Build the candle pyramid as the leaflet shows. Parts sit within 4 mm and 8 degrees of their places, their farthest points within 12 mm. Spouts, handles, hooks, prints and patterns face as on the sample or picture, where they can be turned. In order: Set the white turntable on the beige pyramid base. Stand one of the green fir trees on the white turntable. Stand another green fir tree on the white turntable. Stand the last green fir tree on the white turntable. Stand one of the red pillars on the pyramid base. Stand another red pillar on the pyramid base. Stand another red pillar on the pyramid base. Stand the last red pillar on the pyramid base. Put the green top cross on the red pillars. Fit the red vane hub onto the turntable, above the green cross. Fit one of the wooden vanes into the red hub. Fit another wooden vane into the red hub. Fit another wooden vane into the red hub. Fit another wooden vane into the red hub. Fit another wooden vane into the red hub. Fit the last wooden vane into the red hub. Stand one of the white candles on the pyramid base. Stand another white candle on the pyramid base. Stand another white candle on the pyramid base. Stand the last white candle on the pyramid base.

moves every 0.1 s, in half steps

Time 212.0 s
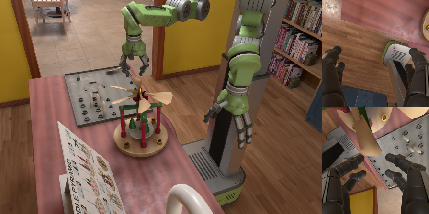C537 R481654518500599514400499506040t518472646i518528647m482528647r482472646e527603568 L564651423500600499438501578126t518574647i518426647m482426647r482574647e586614493

R466536620499534502500i500499500m500499500e508536575 Le499500497
R466536620499534502500r500501500e510532571
R464536619500534500500t500501500e508540566 Le498498499
R464536619499534502500m500499500e508540559
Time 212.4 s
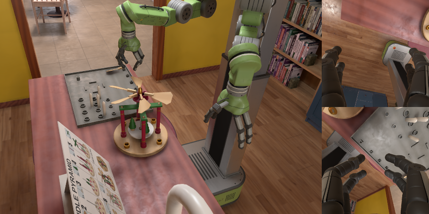C537 R474661542502599512405498531038t518473647i518527647m482527647r482473646e530611583 L564651423500600499438500578126t518574647i518426647m482426647r482574647e586614493

R464538619499534502500e510538556
R465542618499534502500t500501500i500499500m500499500r500501500e510536549 Le498502499
R466548616499534502500e508534544
R467554614499534502500e508534540 Le500498500
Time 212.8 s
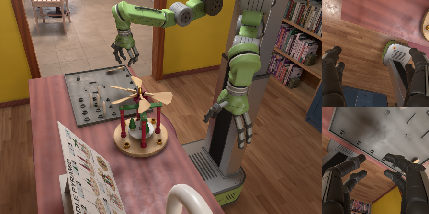C537 R468671566504599510415498553036t518474647i518526647m482526647r482474646e533619594 L564651423500600499438501578126t518574647i518426647m482426647r482574647e586614493

R467556612499534502500e505528535
R468556610501534503500e502526531
R468556610500532504500
R468558610500532504500
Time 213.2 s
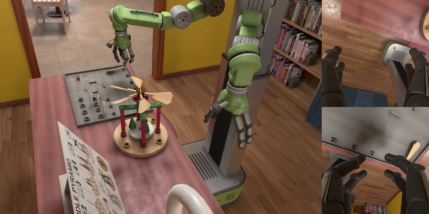C537 R461682589505600508431498572036t518474647i518526647m482526647r482474646e533624601 L564651423500600499438501578126t518574647i518426647m482426647r482574647e586614493

R466558609500534504500
R467556608500532504500
R471550598500530504500
R475544587501526503500
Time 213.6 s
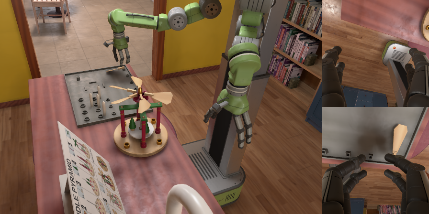C537 R456693608505600507447497585036t518474647i518526647m482526647r482474646e530629607 L564651423500600499438501578126t518574647i518426647m482426647r482574647e586614493

R477536573501522503500
R480530559500518504500
R486522546500514504500
R491516533499510502500
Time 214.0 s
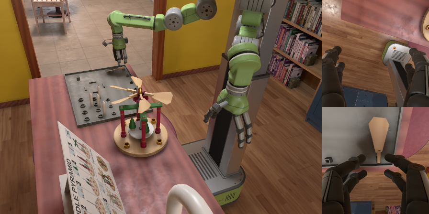C537 R452700622505600506460497592036t518474647i518526647m482526647r482474646e526630611 L564651423500600499438501578126t518574647i518426647m482426647r482574647e586614493

R494508519
R499502508502502501500
hold
hold
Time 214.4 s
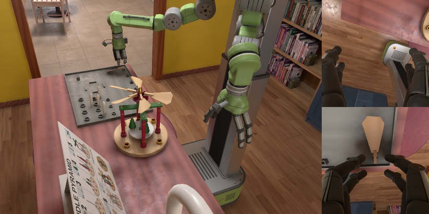C537 R452701624505600506461496592036t518474647i518526647m482526647r482474646e525630611 L564651423500600499438501578126t518574647i518426647m482426647r482574647e586614493

hold
hold
R501500498
hold
hold
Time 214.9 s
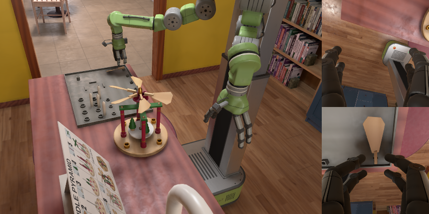C537 R451701623505600506461496592036t518474647i518526647m482526647r482474646e525630611 L564651423500600499438501578126t518574647i518426647m482426647r482574647e586614493

hold
R499516502
R497534501
R499546502
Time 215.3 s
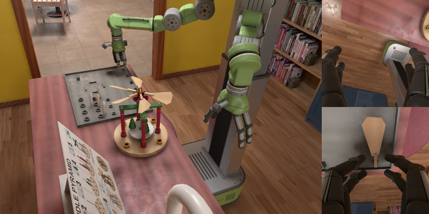C537 R451705623505600506461496592036t518474647i518526647m482526647r482474646e524631611 L564651423500600499438501578126t518574647i518426647m482426647r482574647e586614493

R501544503
R503536503
R503524503
R504512502
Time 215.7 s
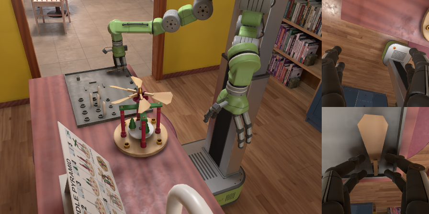C537 R451712624505600506461496592036t518474647i518526647m482526647r482474646e523634612 L564651423500600499438501578126t518574647i518426647m482426647r482574647e586614493

hold
R502500501
hold
Rm500492500r500508500
Rm500493502r500507502
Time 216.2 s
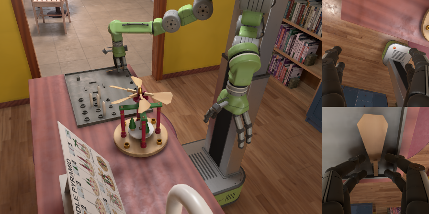C537 R451713624505600506461496592036t518474647i518526647m482525647r482475646e523634612 L564651423500600499438501578126t518574647i518426647m482426647r482574647e586614493

Rm500493502r500507502
Rm500492501r500508501
Rm500490499r500510499
Rm500490498r500510498
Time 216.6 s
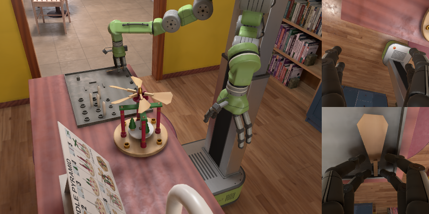C537 R451713624505600506461496592036t518474647i518526647m482515648r482485648e523634612 L564651423500600499438501578126t518574647i518426647m482426647r482574647e586614493

hold
hold
Rm500494498r500505499
Rm500492498r500508498
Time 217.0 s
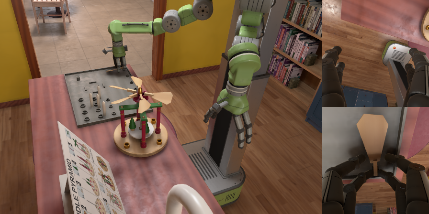C537 R451713624505600506461496592036t518474647i518526647m482510647r482490647e523634612 L564651423500600499438501578126t518574647i518426647m482426647r482574647e586614493

Rm500490497r500510497
Rm500488496r500512496
Rm500487495r500513495
R502496501m500486494r500514494
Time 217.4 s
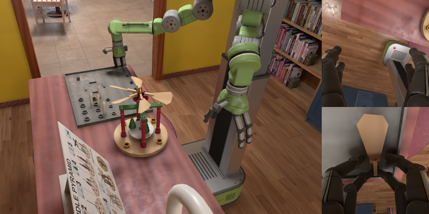C537 R451713623505600506461496592036t518474647i518526647m482510648r482490648e523634612 L564651423500600499438501578126t518574647i518426647m482426647r482574647e586614493

R500478500500498500500
R501456498499492502500
R502430496497478501500
R508416490496460498500e512488496 Le500498500
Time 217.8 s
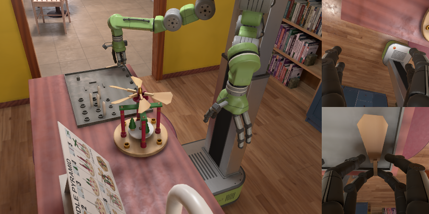C537 R451702623503600506452497588036t518474647i518526647m482509648r482490648e525632611 L564651423500600499438501578126t518574647i518426647m482426647r482574647e586614493

R520418461496442498500
R536432426497428497500
R549444401497420497500
R555448391495418496500
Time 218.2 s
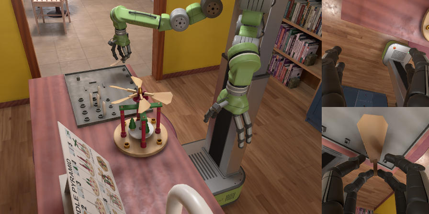C537 R458688607501600505415499553036t518474647i518526647m482509648r482490648e533630608 L564651423500600499438501578126t518574647i518426647m482426647r482574647e586614493

R557452387495418496500
R557454387494420498500
R557454387494420498500
R557454387495418496500e518490483
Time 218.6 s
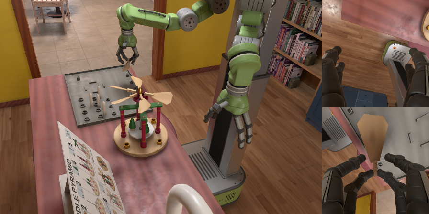C537 R468680586500600504400500505036t518474647i518526647m482509648r482490648e541628604 L564651423500600499438501578126t518574647i518426647m482426647r482574647e586614493

R555454386495418496500e508490481
R555456386495418496500e502488479
R557454387494420498500e499484476
R557454387496418498500e492484471
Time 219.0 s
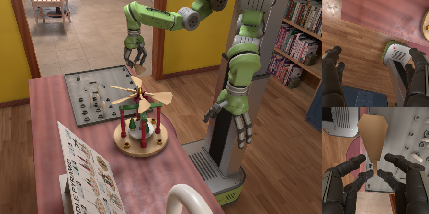C537 R478670562500600501413501450036t518474647i518526647m482509648r482490648e543626600 L564651423500600499438501578126t518574647i518426647m482426647r482574647e586614493

R557452387496418498500
R557452387495418496500
R557454387495420496500
R555454386494420498500
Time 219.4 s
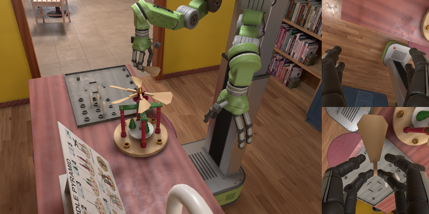C537 R490660535501600500461500408036t518474647i518526647m482509648r482490648e540621591 L564651423500600499438501578126t518574647i518426647m482426647r482574647e586614493

R555452386494420500500
R554452388496420500500
R551458391496420498500
R542464392494424498500
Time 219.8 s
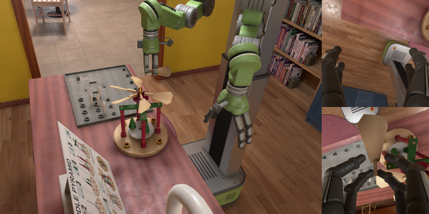C537 R499652514502600498511498401036t518474647i518526647m482509648r482490648e537614577 L564651423500600499438501578126t518574647i518426647m482426647r482574647e586614493

R517480399494430500500
R496494408494438500500
R485504425496450500500
R484506438496460500500
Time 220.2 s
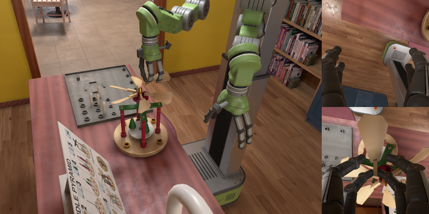C537 R499650493504600497556496417036t518474647i518526647m482509648r482490648e532611561 L564651423500600499438501578126t518574647i518426647m482426647r482574647e586614493

R488504456496472500500
R492502473496482500500
R497500490497490501500
hold
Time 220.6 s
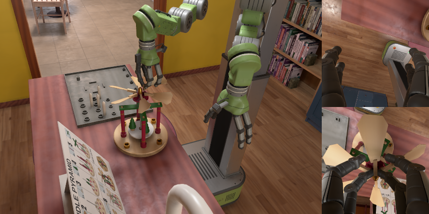C537 R498651487504600497566495425036t518474647i518526647m482509648r482490648e529611555 L564651423500600499438501578126t518574647i518426647m482426647r482574647e586614493

hold
hold
hold
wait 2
R500500504
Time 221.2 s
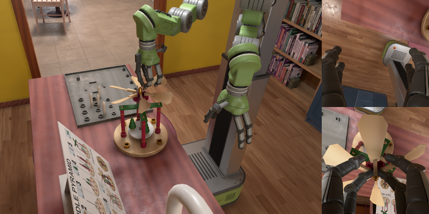C537 R498651487504600496566495425036t518474647i518526647m482509648r482490648e529611555 L564651423500600499438501578126t518574647i518426647m482426647r482574647e586614493

hold
hold
hold
R503504503502500501500
R505508504506498502500
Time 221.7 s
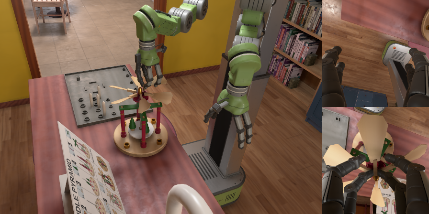C537 R497651488504600497566495425036t518474647i518526647m482509648r482490648e529611555 L564651423500600499438501578126t518574647i518426647m482426647r482574647e586614493

R507512505
R505512504501500503500e504502502
R504514506498500506500e508508507
R506512507497500507500
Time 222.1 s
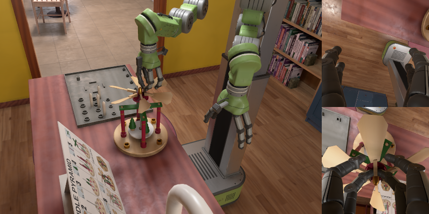C537 R498654488501600498566498425036t518474647i518526647m482509648r482490648e530612556 L564651423500600499438501578126t518574647i518426647m482426647r482574647e586613493

R507514509500500506500
R506512507500500504500
hold
R501506503500500500500
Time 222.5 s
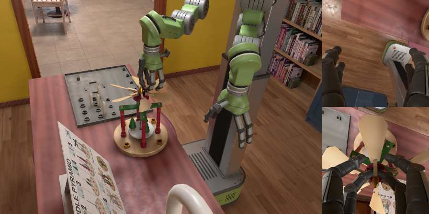C537 R499656489498600498566500425036t518474647i518526647m482509647r482491647e532614557 L564651423500600499438501578126t518574647i518426647m482426647r482574647e586614493

Rm500498498r500502498
Rm500497498r500504498
Rm500495497r500505497
R498500504501500498500t500505500i500495500m500499500r500501500
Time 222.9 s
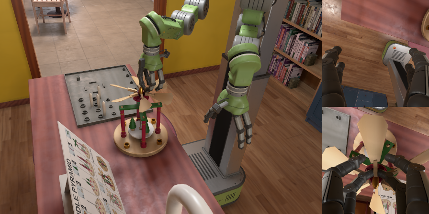C537 R499656488498600498567500425036t518474647i518526647m482510647r482490647e532615557 L564651423500600499438501578126t518574647i518426647m482426647r482574647e586614493

R499494502504502495500
R500488500508502490500t500505500i500495500
R500482500514500486500t500505500i500495500m500499499
R500476500515498484500t500504500i500495500m500506499r500494499
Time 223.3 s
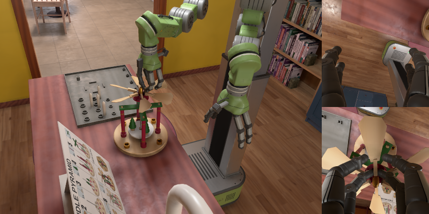C537 R499654488504600503566500425024t518480647i518520647m482511647r482489647e530609554 L564651423500600499438501578126t518574647i518426647m482426647r482574647e586614493

R499476502513498484500t500503500m500507499r500493499
R500480504509500489500
Rm500502500r500498500e494466489
hold
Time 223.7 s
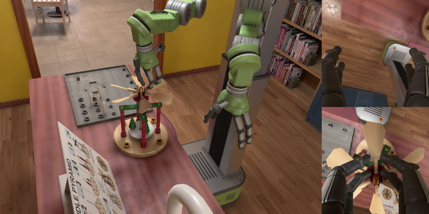C537 R499651488512599510566500425017t518483647i518517647m482517646r482483646e526600550 L564651423500600499438501578126t518574647i518426647m482426647r482574647e586614493

R503498503500500500500
hold
hold
Rt500505500i500495500m500496500r500505500
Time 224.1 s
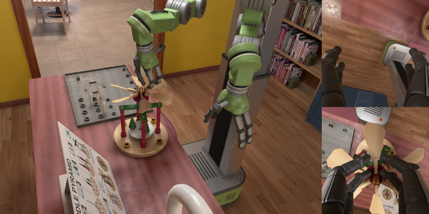C537 R499651488512599511566500425017t518483647i518517647m482517646r482483646e526600550 L564651423500600499438501578126t518574647i518426647m482426647r482574647e586614493

hold
R500498504t500505500i500495500m500496500r500505500
Rt500505500i500495500m500495500r500505500
Rt500505500i500495500r500505500
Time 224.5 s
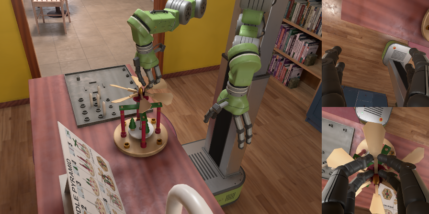C537 R499651488512599511566500425005t518490647i518511647m482512646r482489647e526600550 L564651423500600499438501578126t518574647i518426647m482426647r482574647e586614493

Rt500505500i500495500m500495500r500505500
Rt500505500i500495500m500495500r500505500
Rt500503500i500496500m500495500r500504500
R501500503t500503499i500495498m500497499r500504499
